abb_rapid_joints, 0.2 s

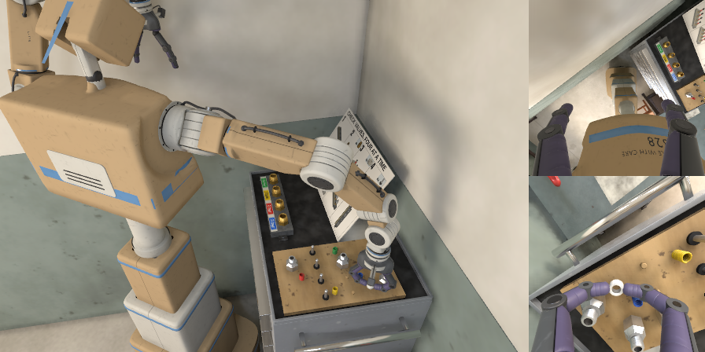R joints 51 93 -113 69 -30 20 -12, 97 -705 37, 0 0 -100, 0 100 0, 15, tips 0 -17 130, 0 15 130. L joints 167 -4 -128 87 -41 79 -79, 296 60 534, 0 0 -100, 0 -100 0, 126, tips 0 75 146, 0 -74 147. Torso joints 754. Base. Camera -552 -729 941, 69 36 -63, 42 -91 -6
T_ROB_R: MoveAbsJ [51.0,92.8,-113.1,68.9,-29.9,20.4,-12.3], vmax, fine, tool0;
T_ROB_R: g_MoveTo 15.4;
T_ROB_R: Set_thumb [0.0,-17.0,129.6];
T_ROB_R: Set_index [0.0,15.0,129.7];
T_ROB_L: MoveAbsJ [167.0,-4.5,-128.0,86.9,-41.2,78.8,-78.9], vmax, fine, tool0;
T_ROB_L: g_MoveTo 126.1;
T_ROB_L: Set_thumb [0.0,74.6,146.0];
T_ROB_L: Set_index [0.0,-74.1,146.5];
Set_torso [754.2];
Set_base [0.0,0.0,0.0];

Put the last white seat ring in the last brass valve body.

T_ROB_R: MoveAbsJ [53.7,97.2,-108.0,77.7,-37.0,14.3,-13.0], vmax, fine, tool0;
T_ROB_R: g_MoveTo 0.5;
T_ROB_R: Set_thumb [0.0,-14.4,128.4];
T_ROB_R: Set_index [0.0,11.3,128.4];
T_ROB_L: MoveAbsJ [167.1,-4.4,-128.0,87.1,-41.2,78.7,-78.9], vmax, fine, tool0;
